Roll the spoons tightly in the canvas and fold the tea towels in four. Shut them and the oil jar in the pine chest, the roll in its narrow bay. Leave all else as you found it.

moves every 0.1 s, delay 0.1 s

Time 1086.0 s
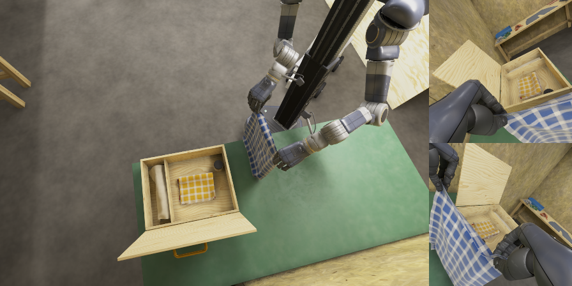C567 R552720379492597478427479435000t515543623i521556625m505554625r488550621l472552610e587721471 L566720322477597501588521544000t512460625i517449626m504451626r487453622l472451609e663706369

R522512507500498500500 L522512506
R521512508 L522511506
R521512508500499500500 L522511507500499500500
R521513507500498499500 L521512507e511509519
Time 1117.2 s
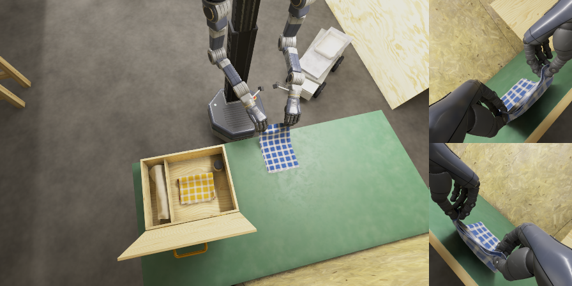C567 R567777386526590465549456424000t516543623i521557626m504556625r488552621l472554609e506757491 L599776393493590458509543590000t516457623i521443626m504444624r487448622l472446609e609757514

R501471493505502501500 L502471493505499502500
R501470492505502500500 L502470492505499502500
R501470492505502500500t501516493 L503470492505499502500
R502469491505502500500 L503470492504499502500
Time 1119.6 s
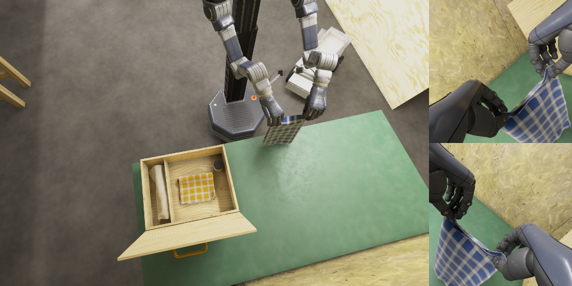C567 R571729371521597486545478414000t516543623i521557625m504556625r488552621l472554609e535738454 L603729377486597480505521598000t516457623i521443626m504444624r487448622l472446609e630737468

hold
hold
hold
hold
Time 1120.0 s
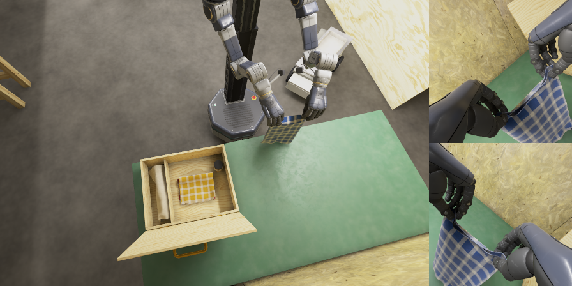C567 R571729371521597486545478414000t516543623i521557625m504556625r488552621l472554609e535738454 L603729377486597480505521598000t516457623i521443626m504444624r487448622l472446609e630737468

hold
hold
hold
hold
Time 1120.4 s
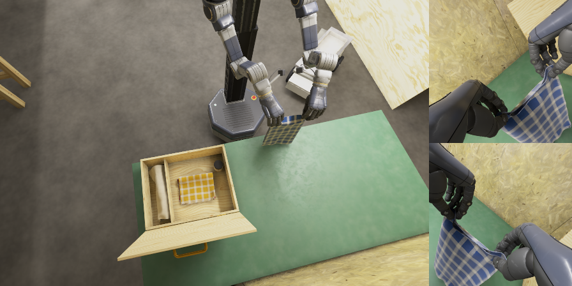C567 R571729371521597486545478414000t516543623i521557625m504556625r488552621l472554609e535738454 L603729377486597480505521598000t516457623i521443626m504444624r487448622l472446609e630737468

hold
hold
hold
hold
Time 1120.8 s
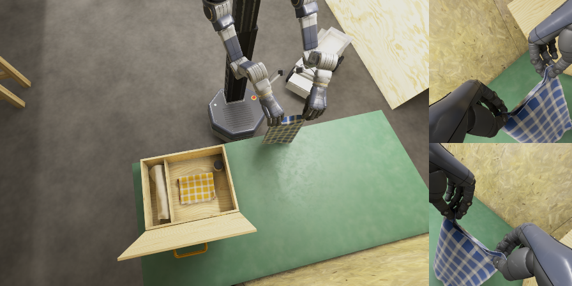C567 R571729371521597486545478414000t516543623i521557625m504556625r488552621l472554609e535738454 L603729377486597480505521598000t516457623i521443626m504444624r487448622l472446609e630737468

R499498501 L500498501
R499493501e502493499 L500493501e499494499
R499486501e502485499 L499486502e499486499
R499479501e501479499 L499479502e500480499
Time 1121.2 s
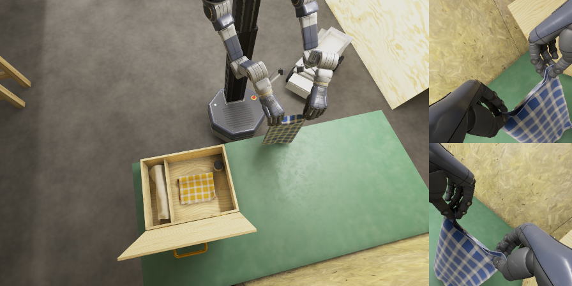C567 R571726371521597486545478414000t516543623i521557625m504556625r488552621l472554609e536735454 L603726377486597480505521598000t516457623i521443626m504444624r487448622l472446609e629734468

R499474502e501476497 L499475502e501476497
R499473502e501476496 L500473501e501476496
R499477501e501478497 L500477501e500478498
R499480500e500479499 L499481501e500480499
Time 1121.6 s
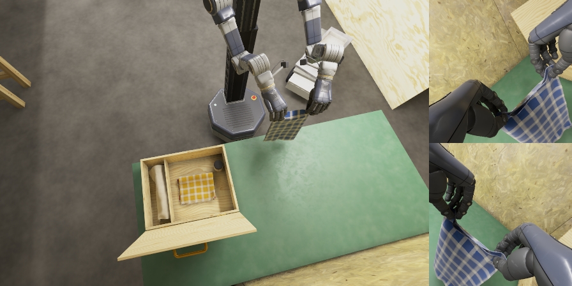C567 R570715371521597486545478414000t516543623i521557625m504556625r488552621l472554609e536726453 L603715378486597480505521598000t516457623i521443626m504444624r487448622l472446609e630724467

R499481501e500480500 L499482501e500480500
R499480501e500480499 L500480501e500480500
R499481502e500480499 L500480502e500480500
R499480501e500480499 L499480502e500480499
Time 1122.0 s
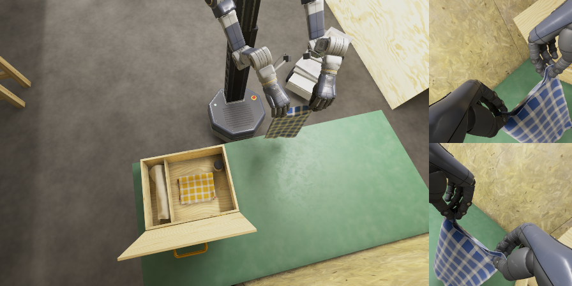C567 R571708371521597486545478414000t516543623i521557625m504556625r488552621l472554609e536719453 L603708377486597480505521598000t516457623i521443626m504444624r487448622l472446609e630718467

R499482501e500480500 L499482501e500480500
R499486501e498482502 L500486501e499483503
hold
hold
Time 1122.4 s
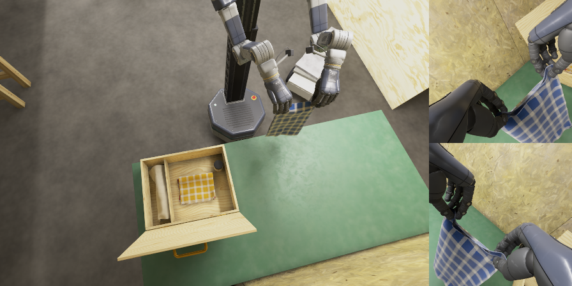C567 R570701371521597486545478414000t516543623i521557625m504556625r488552621l472554609e535711454 L603701378486597480505521598000t516457623i521443626m504444624r487448622l472446609e629709469

hold
hold
L499498501
hold
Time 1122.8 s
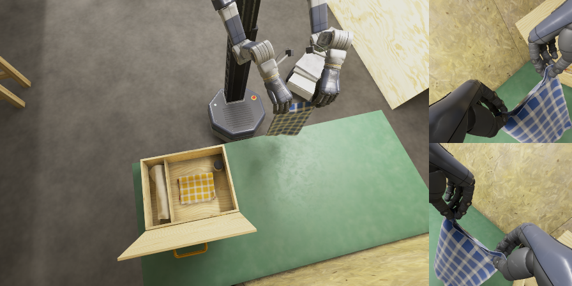C567 R571701371521597486545478414000t516543623i521557625m504556625r488552621l472554609e535711454 L603701377486597480505521598000t516457623i521443626m504444624r487448622l472446609e629709468

B500499500
B503495500
B507489500
B511481499
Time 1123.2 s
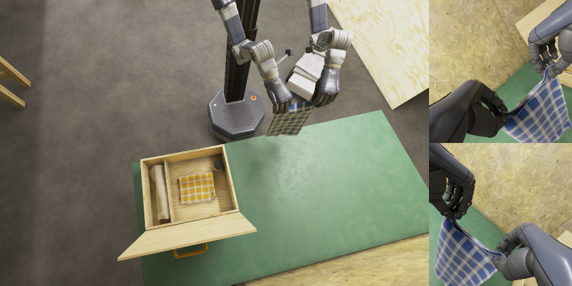C567 R570701370520597486545478414000t516543623i521557625m504556625r488552621l472554609e534711452 L602701377486597480505521598000t516457623i521443626m504444624r487448622l472446609e627709467

B514474499
B518468498
L496499500500500499500 B522462498
B525456498
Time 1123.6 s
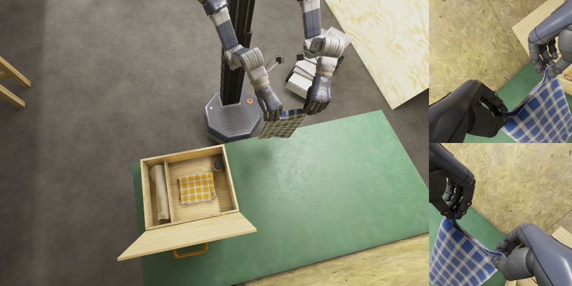C567 R556701359521597486545478413000t516543623i521557625m504556625r488552621l472554609e522711442 L589701365486597480506521598000t516457623i521443626m504444624r487448622l472446609e616709456

B528452498
B530448498
B532444498
B533441498
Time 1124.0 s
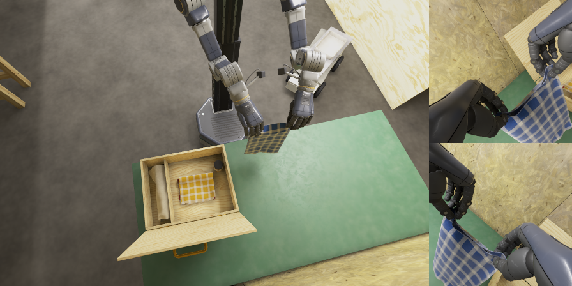C567 R536701341520597486544478413000t516543623i521557625m504556625r488552621l472554609e502711424 L569701348486597480506521598000t516457623i521443626m504444624r487448622l472446609e596709438

B534440497
B535439497
B535439498
B535440498
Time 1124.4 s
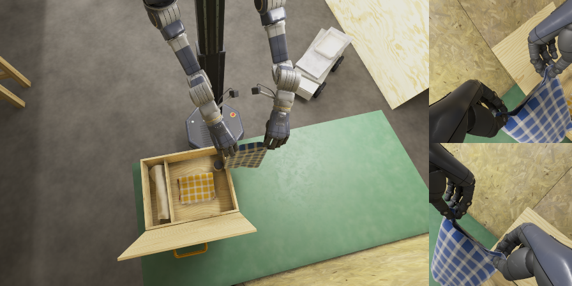C567 R515701323520597486544478413000t516543623i521557625m504556625r488552621l472554609e484711410 L548701329486597480507521597000t516457623i521443626m504444624r487448622l472446609e578709422

B534442497
B532444497
B530448498
B528452498
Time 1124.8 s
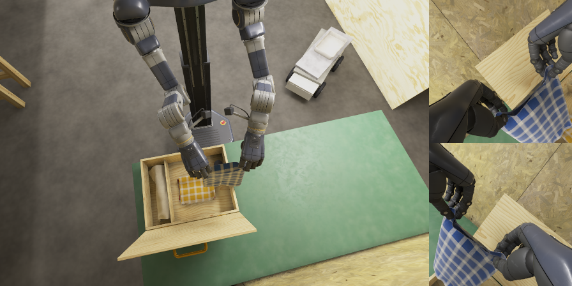C567 R491701304520597486543478412000t516543623i521557625m504556625r488552621l472554609e461711390 L525701310486597480508521597000t516457623i521443626m504444624r487448622l472446609e556709402

L501499503 B525456498
B521461499
B518468499
B515474499
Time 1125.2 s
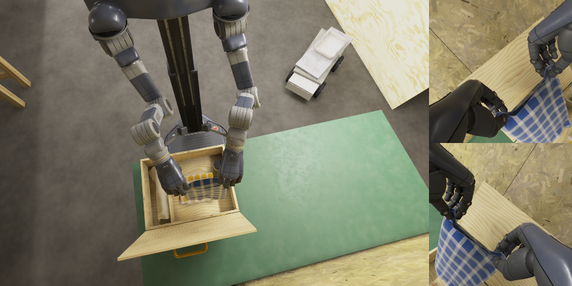C567 R474701290521597486543478412000t516543623i521557625m504556625r488552621l472554609e444711376 L507701296486597480508521597000t516457623i521443626m504444624r487448622l472446609e538709388

B511481499
B507488500
B503495500
hold
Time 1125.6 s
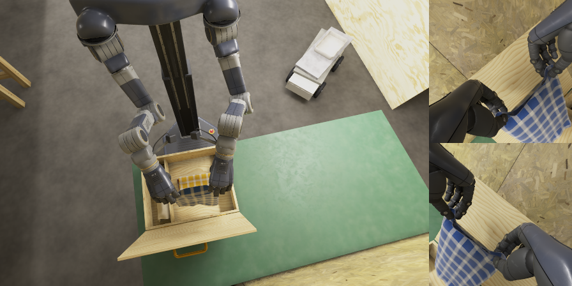C567 R467701284521597486542478412000t516543623i521557625m504556625r488552621l472554609e436711369 L500701290486597480508521597000t516457623i521443626m504444624r487448622l472446609e530709381

hold
hold
hold
hold
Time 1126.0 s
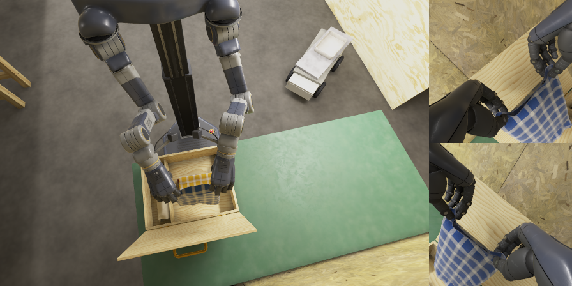C567 R469701285520597486543478412000t516543623i521557625m504556625r488552621l472554609e436711369 L502701291485597480508521597000t516457623i521443626m504444624r487448622l472446609e530709381

hold
hold
hold
hold
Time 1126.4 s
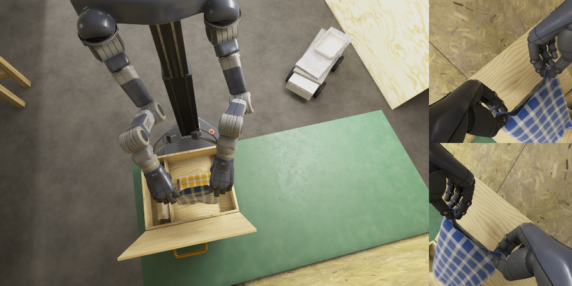C567 R468701285520597486542478412000t516543623i521557625m504556625r488552621l472554609e436711369 L501701290486597480508521597000t516457623i521443626m504444624r487448622l472446609e530709380

hold
hold
hold
hold
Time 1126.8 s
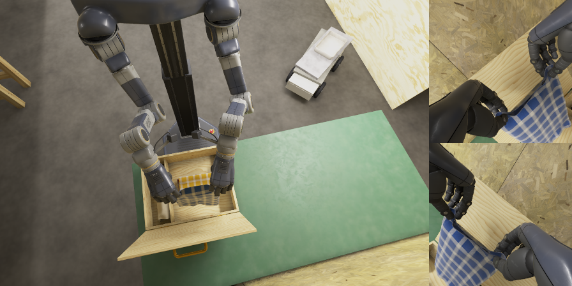C567 R468701285520597486543478412000t516543623i521557625m504556625r488552621l472554609e436711369 L501701290486597480508521597000t516457623i521443626m504444624r487448622l472446609e530709380

L499499501
hold
hold
hold
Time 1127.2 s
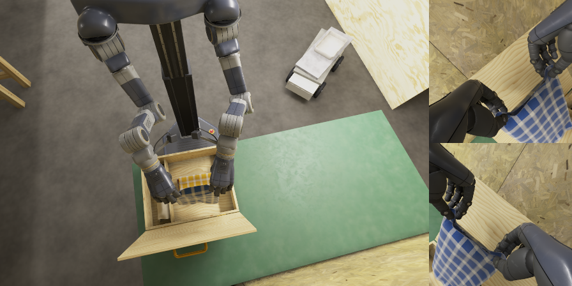C567 R468701285520597486543478412000t516543623i521557625m504556625r488552621l472554609e436711369 L501701290486597480508521597000t516457623i521443626m504444624r487448622l472446609e530709380

hold
hold
hold
R499502501 L500502501
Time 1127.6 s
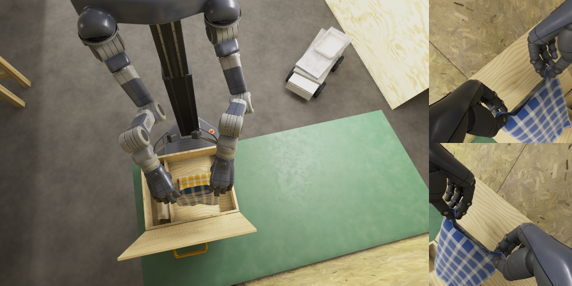C567 R468701285520597486543478412000t516543623i521557625m504556625r488552621l472554609e436711369 L501701290486597480508521597000t516457623i521443626m504444624r487448622l472446609e530709380

R499509501e500508499 L500509502e500509500
R499517501e500517499 L499517502e500517499
R499524501e499522500 L499523501e500522500
R499524501e499522501 L500524500e499522501
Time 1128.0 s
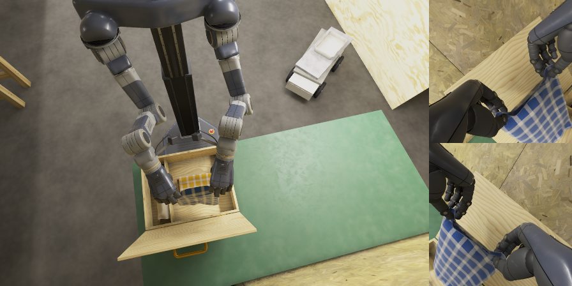C567 R468707285520597486543478412000t516543623i521557625m504556625r488552621l472554609e436715369 L501707291486597480508521597000t516457623i521443626m504444624r487448622l472446609e530713381

R499521501e500521500 L500522501e500521501
R500518502e500519499 L499519502e500520499
R500518502e500519498 L499518502e500519499
R499518501e500519498 L500518502e500519499
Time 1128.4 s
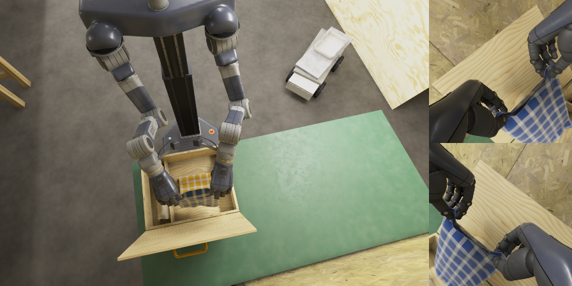C567 R468717285520597486543478412000t516543623i521557625m504556625r488552621l472554609e435724370 L501717290486597480508521597000t516457623i521443626m504444624r487448622l472446609e530723381

R499515501e502517497 L500515501e501517497
R499507501e503510496 L499507501e501510496
L499501501
hold
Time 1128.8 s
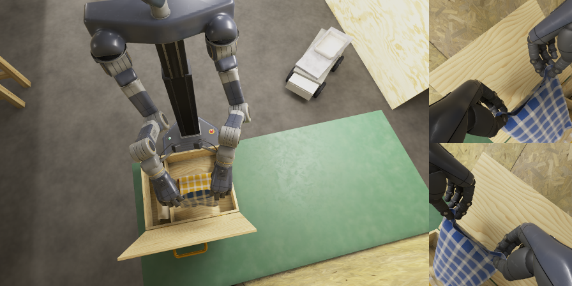C567 R468722285520597486543478412000t516543623i521557625m504556625r488552621l472554609e436732369 L501722290486597480508521597000t516457623i521443626m504444624r487448622l472446609e530730380

hold
hold
hold
hold
R498503504 L498503504499500500500
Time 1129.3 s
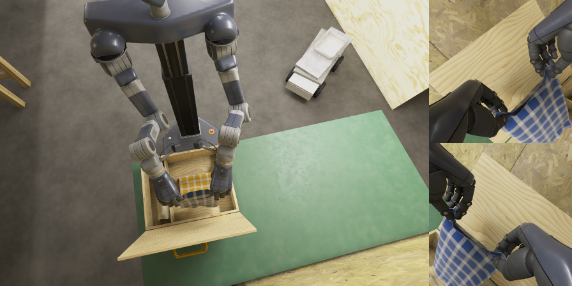C567 R468722285520597486543478412000t516543623i521557625m504556625r488552621l472554609e436731369 L501722290486597480508521597000t516457623i521443626m504444624r487448622l472446609e530730380

R496506508499501500500 L496506508498501499500
R494509513498502499500 L495509513498501499500
R493512517498502499500 L494511517498501499500
R494512519499501500500 L494512519
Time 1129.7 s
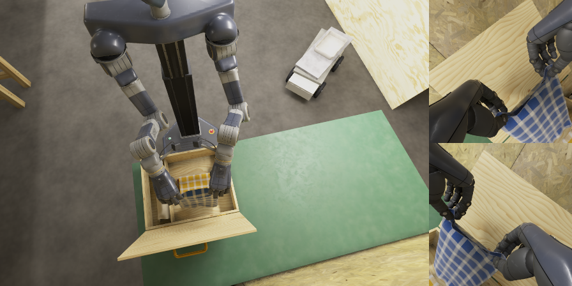C567 R467725288521596484541476412000t516543623i521557625m504556625r488552621l472554609e433736375 L500725294486597478510523597000t516457623i521443626m504444624r487448622l472446609e529735386

R495511519 L495512519500500500500
R496511519501500500500 L496511519501500500500
R496511519502500500500 L497511519502500500500
R496510520 L496510519
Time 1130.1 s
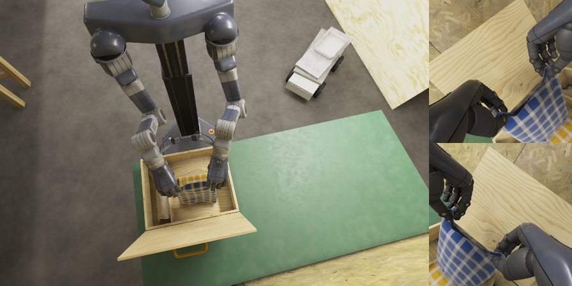C567 R465730295521596483540476412000t516543623i521557625m504556625r488552621l472554609e430740380 L498730301486597478510524597000t516457623i521443626m504444624r487448622l472446609e527739392

R496510520501500501500 L496510520501500500500
R496511520501499501500 L496511521501500500500
R496511520502500500500 L497511520502500500500
R496511520502500500500 L497511519
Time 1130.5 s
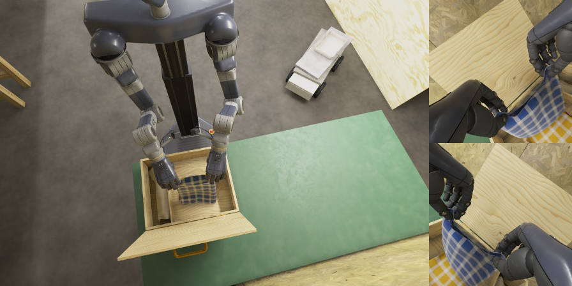C567 R463735304520597485541478411000t516543623i521557625m504556625r488552621l472554609e426744387 L496734309486597479510522597000t516457623i521443626m504444624r487448622l472446609e524743400

R497512519 L497512519501500500500
R497512519501500500500 L497512519501500501500
R496512519502500500500 L497512519502500500500
R496512519 L496512519
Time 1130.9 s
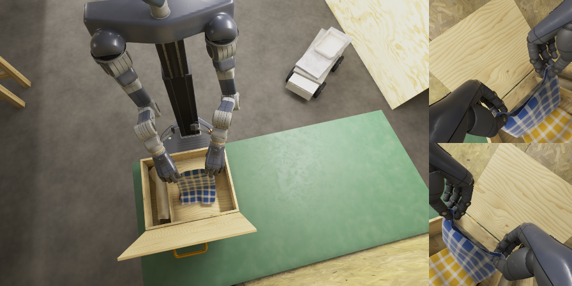C567 R462740312520597487540480411000t516543623i521557625m504556625r488552621l472554609e420747395 L495740317485597481509520597000t516457623i521443626m504444624r487448622l472446609e521747408

R497511518501500501500 L496512518501500500500
R497509515 L498509515501500500500
R498506511501500500500 L498506511
R499504506 L499504506501500500500
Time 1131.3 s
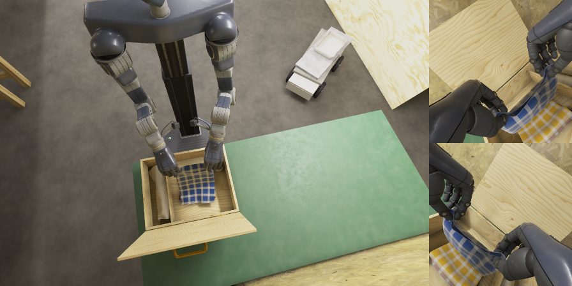C567 R461745319519597489540481410000t516543623i521557625m504556625r488552621l472554609e414749401 L494745325485597483509519598000t516457623i521443626m504444624r487448622l472446609e517749417

hold
hold
L500499501
hold
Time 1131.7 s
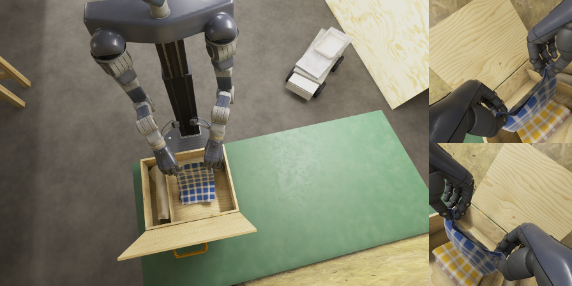C567 R461746320519598489541482410000t516543623i521557625m504556625r488552621l472554609e413750403 L494746326485598484509518598000t516457623i521443626m504444624r487448622l472446609e516749419

hold
hold
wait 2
R499502504 L500503504
R498506507501500500500 L499506507501501500500
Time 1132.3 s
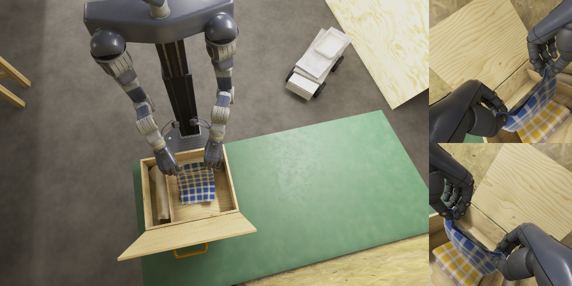C567 R460746320519598489540482410000t516543623i521557625m504556625r488552621l472554609e412750403 L493746326485598484509518598000t516457623i521443626m504444624r487448622l472446609e515749420

R498510511 L498509511
R498512514501501500500 L498512513501501500500
R497513515502501500500 L498514514502501500500
R497514514502500501500 L498514513502501500500
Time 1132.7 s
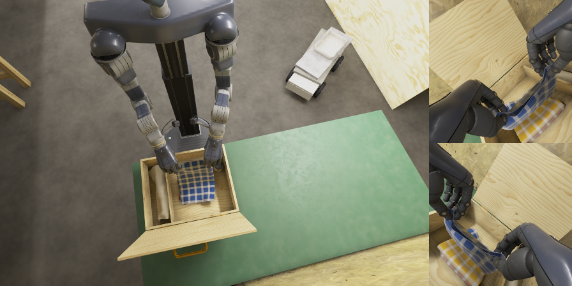C567 R460750325519598491540484410000t516543623i521557625m504556625r488552621l472554609e406750408 L493751330485598486511516598000t516457623i521443626m504444624r487448622l472446609e511750427

R498514511502500501500 L498514511502500501500
R499514509502501500500 L498514509502500501500
R499514505502501500500 L499514504502501500500
R500514500503500501500 L500514499503501500500
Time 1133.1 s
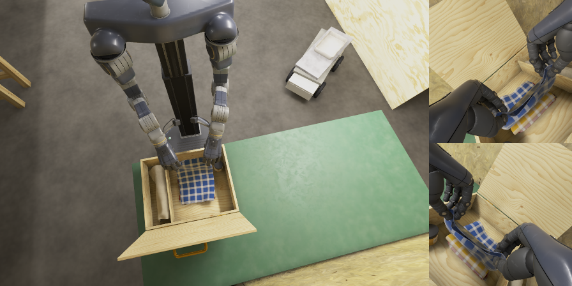C567 R459757329519598494539487409000t516543623i521557625m504556625r488552621l472554609e402750412 L492757335484598489511513598000t516457623i521443626m504444624r487448622l472446609e508750432

R501513494503500500500 L502512493503500500500
R502511488503500500500 L503511489503500500500
R502509485504500501500 L502510486504500501500
R503508484505500501500 L502508484505500501500
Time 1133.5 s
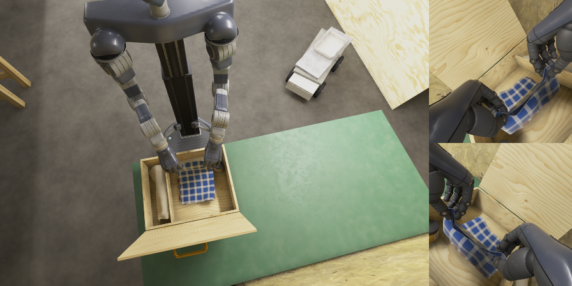C567 R459762327518598498539491408000t516543623i521557625m504556625r488552621l472554609e404750411 L493762332484598493512509599000t516457623i521443626m504444624r487448622l472446609e510750429

R503507483505500501500 L503507482506500501500
R502506482506500501500 L503506482506500501500
R502506482507500501500 L503506482506500501500
R503507482507500501500 L503507482507500501500
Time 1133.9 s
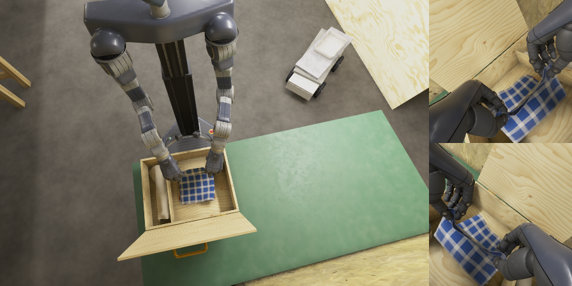C567 R461765319517598506539499408000t516543623i521557625m504556625r488552621l472554609e412750403 L494765324482598502512501599000t516457623i521443626m504444624r487448622l472446609e516749418

R503507482507500501500 L503507482507500501500
R502507482506500501500 L503507482506499501500e514492474
R502508483506500501500 L502508483506500500500
R502509483506500501500e517491481 L503509484506500500500
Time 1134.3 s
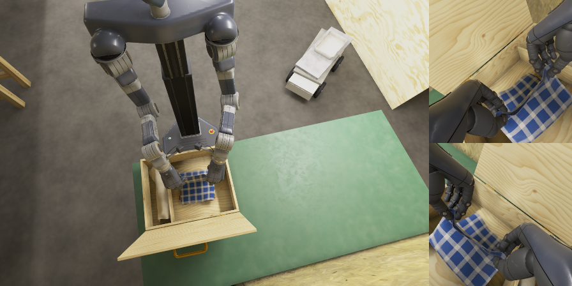C567 R462769310515597518540511409000t516543623i521557625m504556625r488552621l472554609e421747391 L495769315480597513511489599000t516457623i521443626m504444624r487448622l472446609e523745404

R502510484506500501500 L502510484506500501500
R503511485505500501500 L502511484505500501500
R502512485504501501500 L502511485504500501500
R502511486504501501500 L502511487504500500500t502483493
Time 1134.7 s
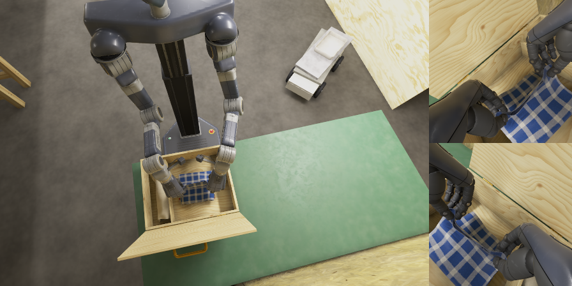C567 R463774303513595527539520410000t516543623i521557625m504556625r488552621l472554609e427743383 L496774308479595522512480597000t515457623i521443626m504444624r487448622l472446609e525741395

R501509489503500500500 L502510490503500500500
R501507493502500500500 L501507493502500500500
R500503497 L500503497m500504499
hold
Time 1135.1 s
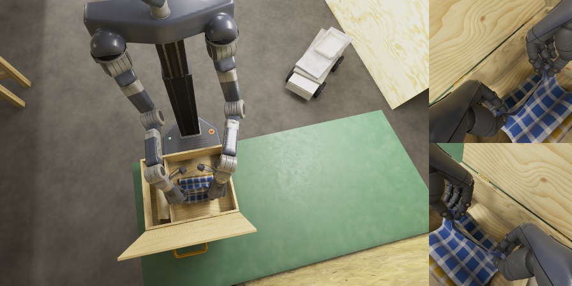C567 R464778299513594531539524411000t516543623i521557625m504556625r488552621l472554609e428741379 L497778304479594526512476596000t515457623i521443626m504444624r487448622l472446609e526739391

Lr500501500
L500499501l500501500
hold
R500501500 L500500500
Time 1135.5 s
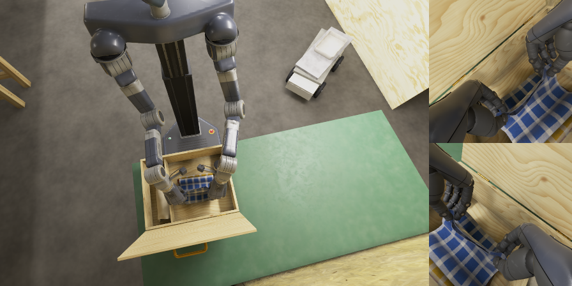C567 R464778299513594531539524411000t516543623i521557625m504556625r488552621l472554609e428740379 L497778304479594526512476596000t515457623i521443626m504444625r487449622l472447609e526739391

R500504497 L500503497
R500507495 L500506495
R500508494 L501508494500499500500
R501508495499500500500 L501508495
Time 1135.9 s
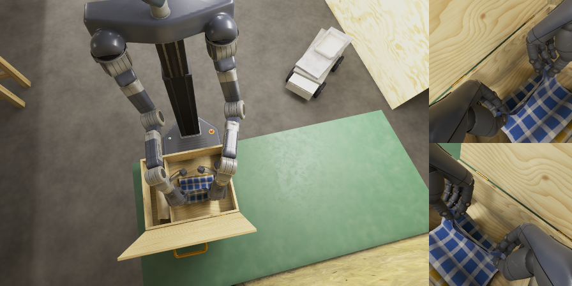C567 R464780297513594531539524411000t516543623i521557625m504556625r488552621l472554609e429740378 L497780302479594526512476596000t515457623i521443626m504444625r487449622l472447609e525738390

R501507495 L501508495
R500507496499500500500 L501507496498500500500
R499505499496500499500 L500505498495500499500
R499503502492500499500 L500504502493500499500
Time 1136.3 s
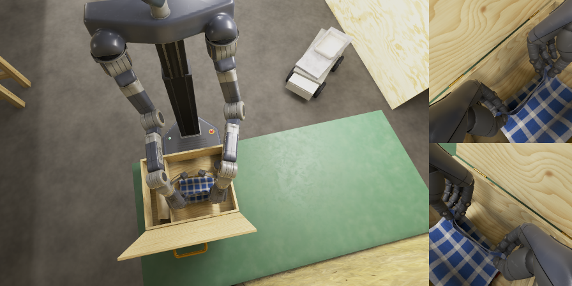C567 R465784294513595530539523411000t516543623i521557625m504556625r488552621l472554609e428740378 L498784299479595524511478597000t515457623i521443626m504444625r487449622l472447609e525738389

R499503503491500499500 L499503504492500499500
R500502503491500499500 L499502503491500499500m501504498
R500503503492500499500 L499502502491500498500
R499503502493500499500 L500502502493500499500
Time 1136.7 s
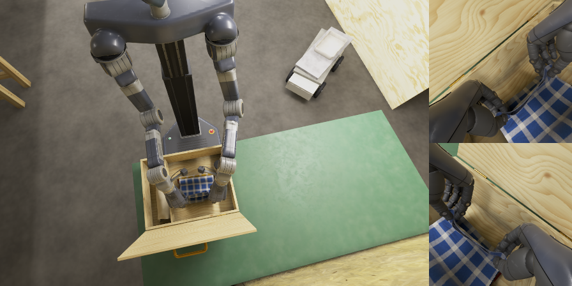C567 R465785295515597519539512409000t516543623i521557625m504556625r488552621l472554609e426743383 L498785299480597514511488599000t515457623i521443626m504444625r487449622l472447609e524741394

R499501502496500499500 L500502502496500499500
hold
hold
hold
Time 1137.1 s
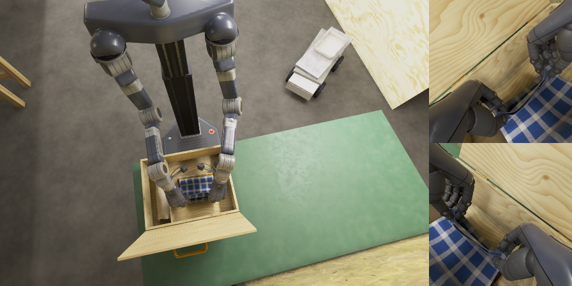C567 R465786295516598513539506408000t516543623i521557625m504556625r488552621l472554609e424744386 L498786299482598508511494599000t516457623i521443626m504444625r487449622l472447609e523743398

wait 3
R499499500
hold
hold
R500500501497500500500 L500500501497500500500
R500500501494500499500t501512495i499490496m500496498r500501500l500501500 L500500501495500500500t501486495i500511496m500503499r500499500l500499500
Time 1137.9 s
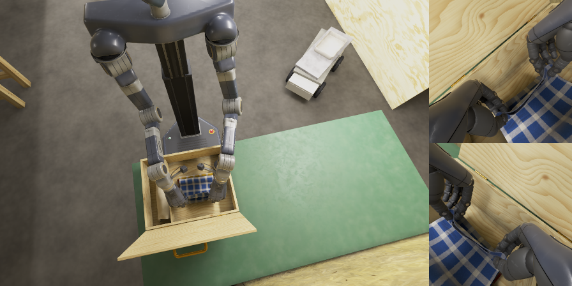C567 R465786295516598513539506408000t516543623i521557625m504556625r488552621l472554609e424744386 L498786299482598508511494599000t516457623i521443626m504444625r487449622l472447609e523743398

R500501502494500499500t500503498i500495498m500499499r500504500l500504500 L499500501494500499500t500496498i500506498m500500499r500496500l500496500
R499501501494500499500t499493501i500502499m500504500r500508500l499508500 L499501501494500499500t499507501i500499500m500497501r500492500l499492500
R500501501494500499500t499490502i500504500r500508500l500506500 L499502500494500499500t499510501i500497499m500496500r500491500l500492500
R500501501494500499500t499489502i500505500m500506501r500507500l500507500 L499501500494500499500t499510502m500496501l500494500
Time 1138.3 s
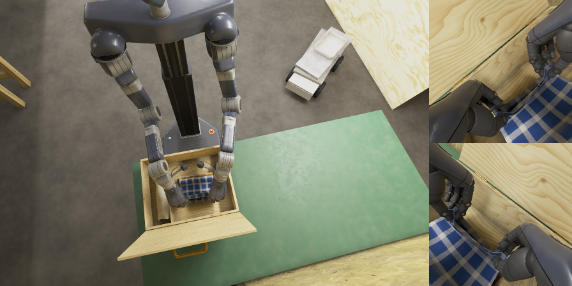C567 R465787294517598503539496408002t515540623i521557625m504558624r488557621l472559609e422746390 L498787299482598498511503599002t515460623i521443626m504443625r487444622l472442609e522745403

R501501499495500499500t500491501i500506501m500505501r500506500l501506500 L499500500494500499500t500509501i500494500m500495500r500494500l501494500
R501500499496500499500l500505500 L500499499495500499500t500504500
R501499499496500500500t500496500i500505500m500505500r500505500l500505500 L499499498496500500500t500505500i500494501m500494500r500494500l500494500
R501499498496500500500t500497500 L499499498496500500500t500502500i500497500m500497500r500497500l500497500
